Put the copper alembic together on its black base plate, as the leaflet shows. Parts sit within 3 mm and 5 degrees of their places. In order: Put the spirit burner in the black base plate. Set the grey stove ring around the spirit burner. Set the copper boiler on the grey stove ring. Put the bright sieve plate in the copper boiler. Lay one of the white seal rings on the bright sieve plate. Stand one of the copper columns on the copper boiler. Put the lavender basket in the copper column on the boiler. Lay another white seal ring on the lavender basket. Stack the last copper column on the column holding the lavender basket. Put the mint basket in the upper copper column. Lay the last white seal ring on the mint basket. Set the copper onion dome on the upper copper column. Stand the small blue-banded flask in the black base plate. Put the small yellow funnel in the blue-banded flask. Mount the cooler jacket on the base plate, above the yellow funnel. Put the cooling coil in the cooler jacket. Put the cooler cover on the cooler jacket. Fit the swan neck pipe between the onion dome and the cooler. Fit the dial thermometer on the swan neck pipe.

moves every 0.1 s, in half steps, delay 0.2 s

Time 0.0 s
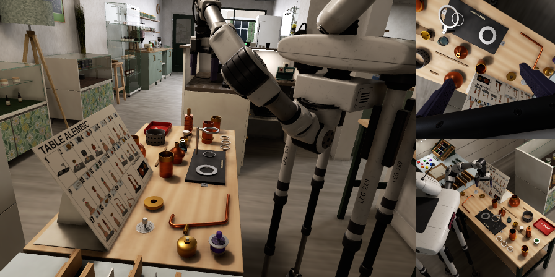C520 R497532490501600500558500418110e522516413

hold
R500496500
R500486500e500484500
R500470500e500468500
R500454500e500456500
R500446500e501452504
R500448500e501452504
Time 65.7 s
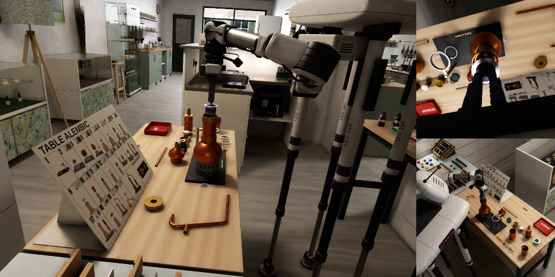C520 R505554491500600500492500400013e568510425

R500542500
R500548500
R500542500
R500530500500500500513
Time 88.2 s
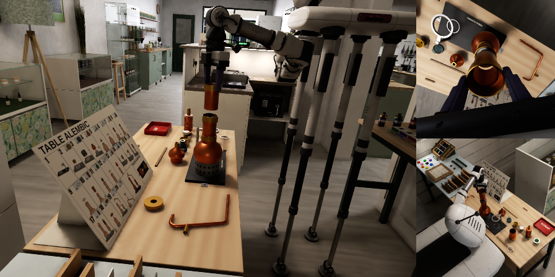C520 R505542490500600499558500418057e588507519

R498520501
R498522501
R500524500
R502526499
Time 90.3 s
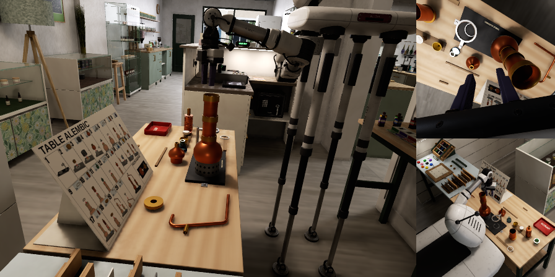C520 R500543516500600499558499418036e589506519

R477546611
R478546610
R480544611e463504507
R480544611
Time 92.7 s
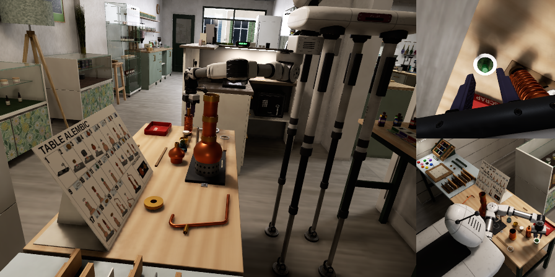C520 R482605621500600500557500418036e533529549

hold
R497510500
R497520500
R497534500
R497538500
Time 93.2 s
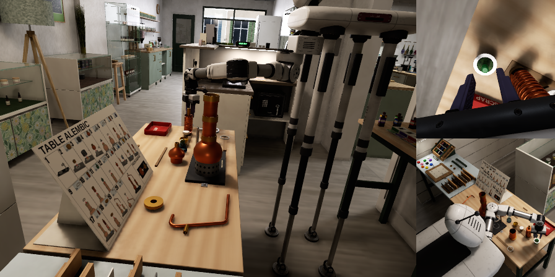C520 R481607621500600500557500418036e533530549

R497534500
R500524500
R500514500
hold
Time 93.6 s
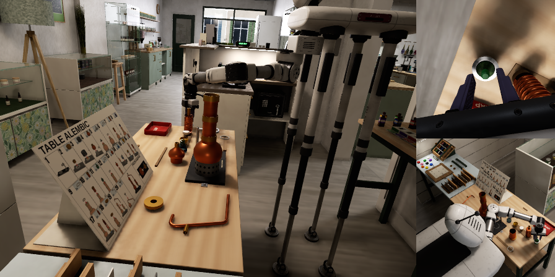C520 R481614621500600500557500418036e532533549

hold
R500500500500500500473
hold
hold
hold
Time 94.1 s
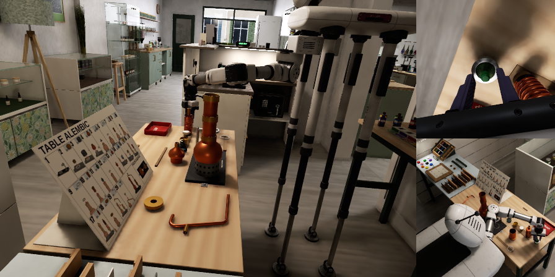C520 R481614621500600500557500418034e532534550

hold
hold
R500500500500500500496
R500500500500500500504
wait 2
R500476500
R500450500
R499414498
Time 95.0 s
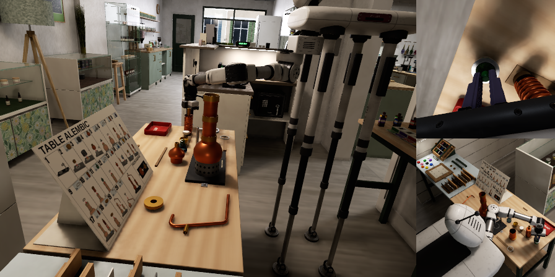C520 R481613621500600500557500418013e532533549

R502394496
R503382488
R505382476
R508388460
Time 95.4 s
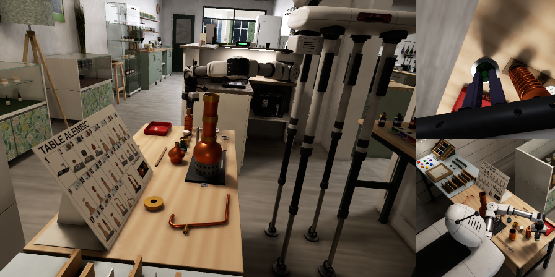C520 R481597621500600500557500418013e535522548

R512396445
R515408425
R517420411
R519434400
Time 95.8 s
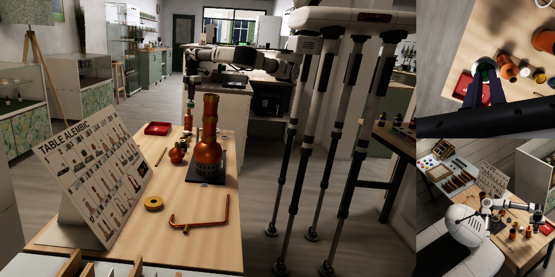C520 R483575612500600500557500418013e543512541

R521446393
R522452390
R520454389
R522456388497498500500
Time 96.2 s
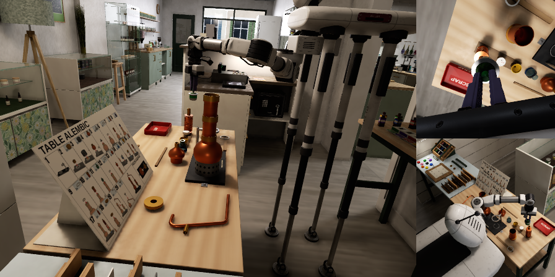C520 R486562592500600500557500418013e557508531

R522456388
R522456388
R522456388
R522456388
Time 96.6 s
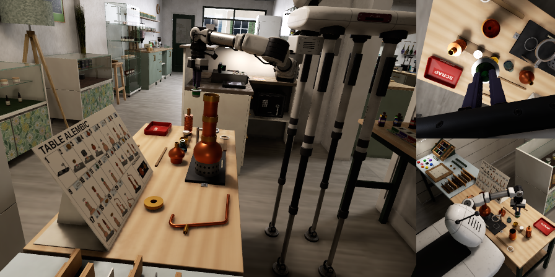C520 R490553570500600500558500418013e571506525

R522456390
R522454390
R522454390
R522454388
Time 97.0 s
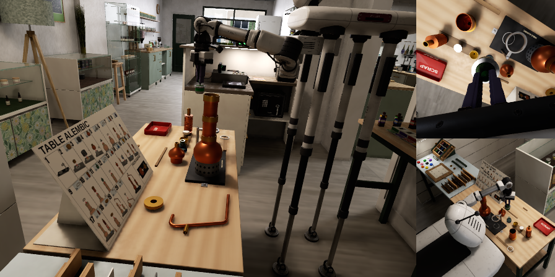C520 R494544547500600500558500418013e581505522

R522456388
R522456388
R522456390
R522456390
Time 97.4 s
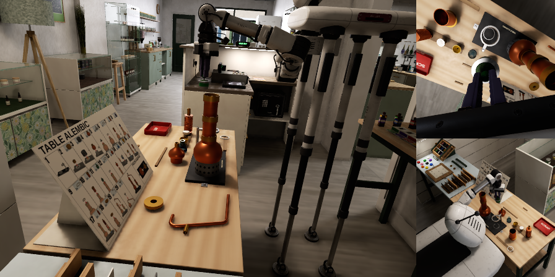C520 R498534525500600500558500418013e586503521

R522458390
R522474390499500498500
R520494399
R512522432
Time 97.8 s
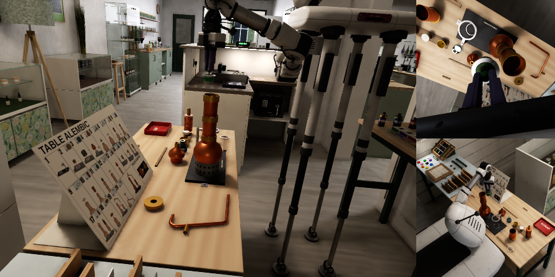C520 R503525500500600500558500418013e585500522

R505538466
R500532493
R499514498
hold
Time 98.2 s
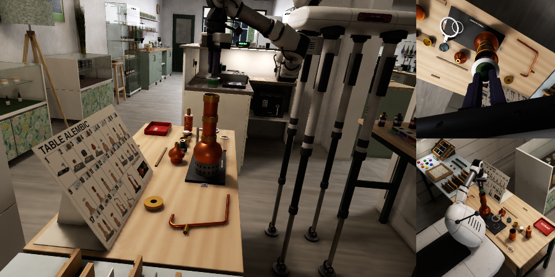C520 R505530491500600500558500418013e584503521

hold
hold
R498506501
R498514501
R499520498
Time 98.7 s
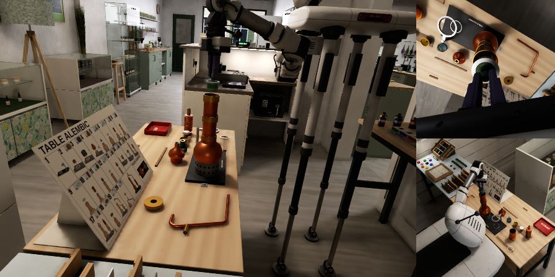C520 R505531490500600499558499418013e584503521

R499524498
R500528500
R500534500
R500542500
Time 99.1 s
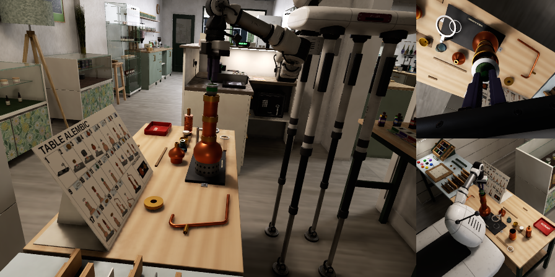C520 R504535490500600499558499418013e585506520

R498550501
R500544500
R500532500500500500513
R500516500
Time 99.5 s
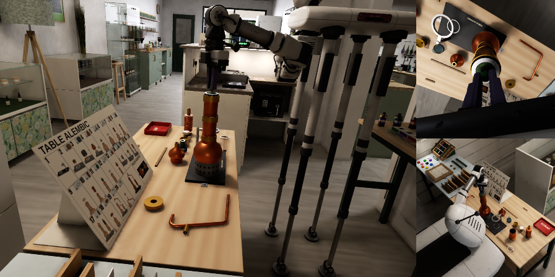C520 R504545490500600500558499418013e587510518

hold
hold
hold
hold
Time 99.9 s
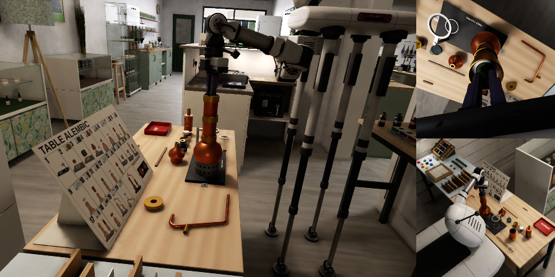C520 R504547490500600499558499418024e588511518

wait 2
R501478502
R503458510500500500484
R511466542
R518498579
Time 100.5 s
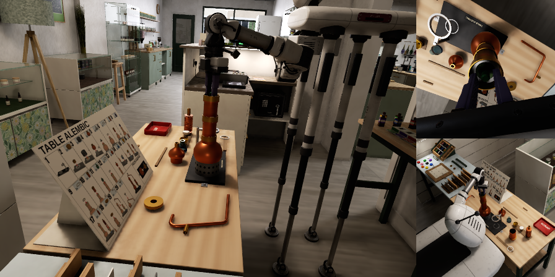C520 R504544491500600500558499418026e588509519

R526528600
R526544607501500502500
R526552607
R526552607e538516495
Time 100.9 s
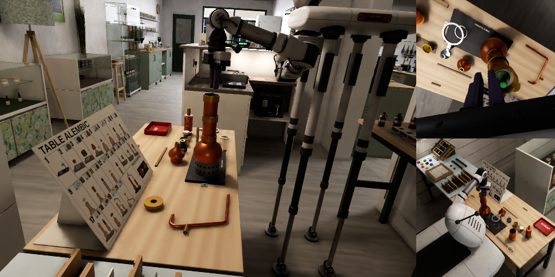C520 R508545506500600499558499418009e597511517

R527552609
R526552610
R526552610
R526552607
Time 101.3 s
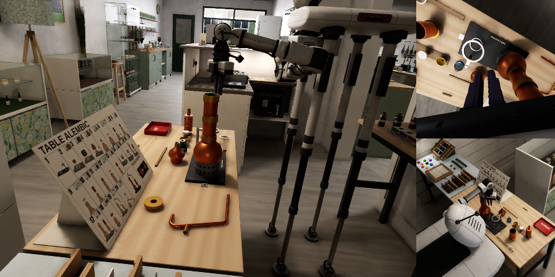C520 R514555527500600499558499418009e603514516

R526552607
R526552610
R526552610
R526554607
